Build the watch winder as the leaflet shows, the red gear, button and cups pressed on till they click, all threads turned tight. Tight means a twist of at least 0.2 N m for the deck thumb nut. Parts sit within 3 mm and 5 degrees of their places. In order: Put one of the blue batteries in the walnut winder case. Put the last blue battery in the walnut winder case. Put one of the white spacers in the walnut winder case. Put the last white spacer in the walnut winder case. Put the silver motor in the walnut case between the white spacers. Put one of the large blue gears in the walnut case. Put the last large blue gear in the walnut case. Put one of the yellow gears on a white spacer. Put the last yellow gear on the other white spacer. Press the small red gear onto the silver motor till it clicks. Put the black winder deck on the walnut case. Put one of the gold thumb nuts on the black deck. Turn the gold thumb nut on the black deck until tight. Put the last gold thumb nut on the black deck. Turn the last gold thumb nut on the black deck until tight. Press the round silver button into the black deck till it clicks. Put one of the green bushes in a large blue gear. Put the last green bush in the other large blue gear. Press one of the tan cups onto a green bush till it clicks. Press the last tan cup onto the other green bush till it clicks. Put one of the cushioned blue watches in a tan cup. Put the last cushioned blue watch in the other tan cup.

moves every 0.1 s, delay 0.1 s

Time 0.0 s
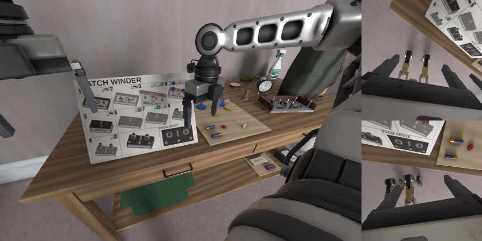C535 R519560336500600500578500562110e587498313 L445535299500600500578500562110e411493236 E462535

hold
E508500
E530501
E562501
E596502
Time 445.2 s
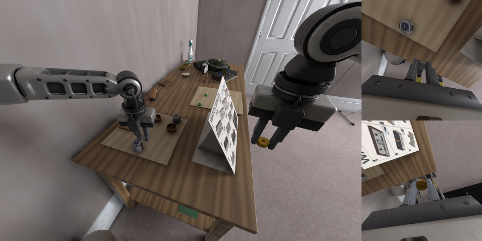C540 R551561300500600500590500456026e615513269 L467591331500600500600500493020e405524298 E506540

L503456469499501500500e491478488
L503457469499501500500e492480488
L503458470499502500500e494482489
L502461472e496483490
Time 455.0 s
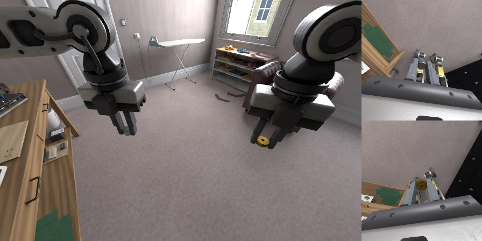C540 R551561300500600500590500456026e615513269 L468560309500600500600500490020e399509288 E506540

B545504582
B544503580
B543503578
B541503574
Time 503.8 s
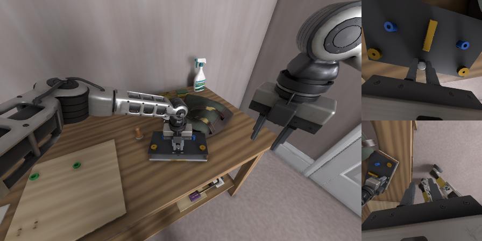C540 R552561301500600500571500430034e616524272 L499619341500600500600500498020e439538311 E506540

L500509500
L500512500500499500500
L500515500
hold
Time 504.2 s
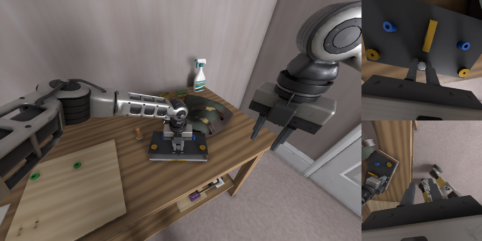C540 R552561301500600501571500430034e616524273 L499620342500600500600500499020e440539311 E506540

hold
hold
L499509499
L499506499
L500502499
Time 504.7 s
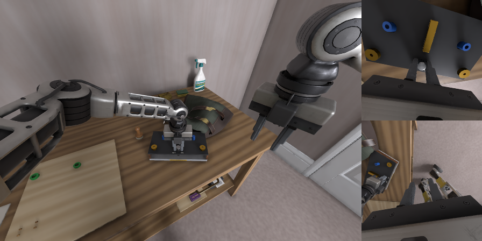C540 R552561301500600500571500430034e616524272 L499620342500600500600500499020e440539311 E506540

L500499499
L500498499
hold
hold
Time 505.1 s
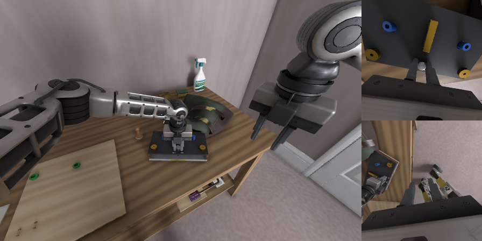C540 R552561301500600500571500430034e616524272 L499619341500600500600500499020e439538311 E506540

hold
L500500500
R500500500
hold
L500501500
L500501500500500500510
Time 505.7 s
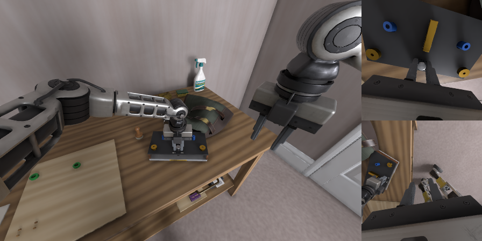C540 R552561301500600500571500430034e616524272 L499620341500600500600500499020e439538311 E506540

L500501500
hold
hold
L500497500
L500492500
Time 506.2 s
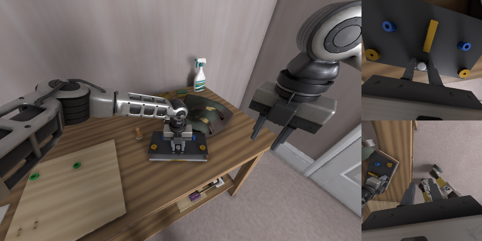C540 R552561301500600500571500430034e616524272 L499620341500600500600500499030e439539311 E506540

L500488500
L500487500
L500490500
hold
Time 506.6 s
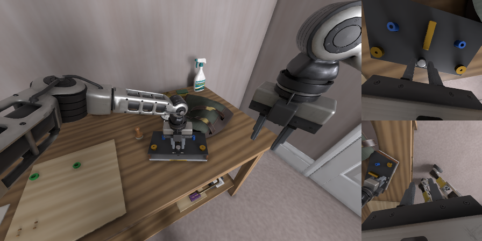C540 R552561301500600500571500430034e616524272 L499615341500600500600500499030e438536311 E506540

L500499500
L500500500500500500470
hold
hold
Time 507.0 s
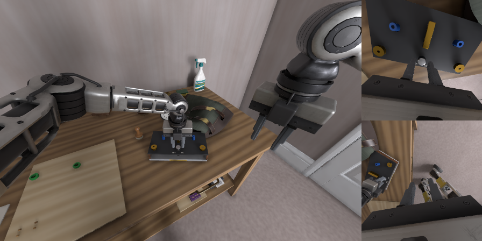C540 R552561301500600500571500430034e616524272 L499614341500600500600500499022e438536311 E506540

hold
hold
L500504500
L500509500
L500512500
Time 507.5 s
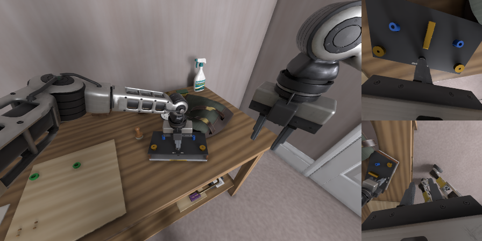C540 R552561301500600500571500430034e616524272 L499615341500600500600500499000e438536311 E506540

L500513500
L499517500
L499520500
L499520500
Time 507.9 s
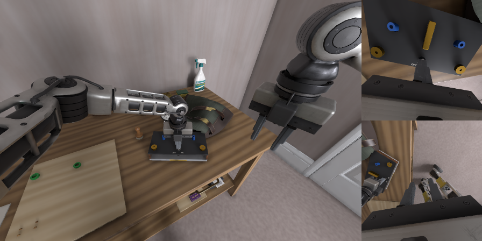C540 R552561301500600501571500430034e616524273 L500616342500600500600500499000e439537312 E506540

hold
hold
L499514500
L499508500
L499502500
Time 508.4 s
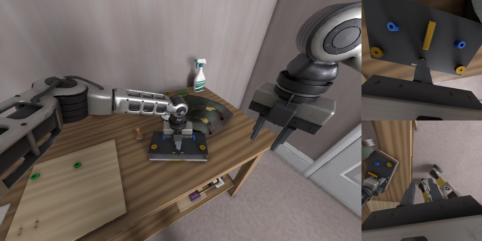C540 R552561301500600501571500430034e616524273 L499616342500600500600500499000e439537312 E506540

L500497500500500500530
L500496500
hold
hold
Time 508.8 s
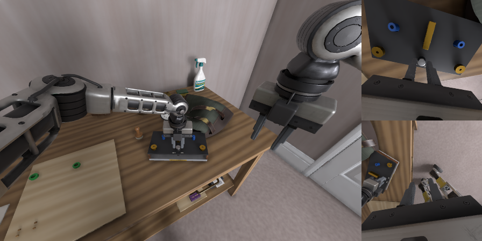C540 R552561301500600500571500430034e616524272 L499615341500600500600500499030e438536311 E506540

L500501500
L500505500
L500509500
L500511500
